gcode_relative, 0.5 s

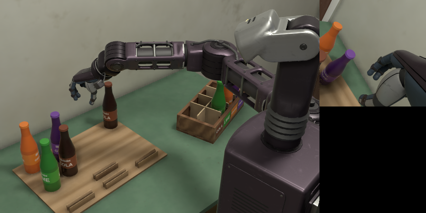R 679 -71 218, 12 -1 -99, 95 29 11, 36, tips 12 15 105, 20 63 105, 5 64 105, -8 34 56, -18 33 50. Base. Camera -159 553 915, 54 -62 -58, -75 -66 1

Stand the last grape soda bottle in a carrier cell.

G91 G1 X31.4 Y63.3 Z-0.6 A0.2 B-0.4 C-1.6 S35.8
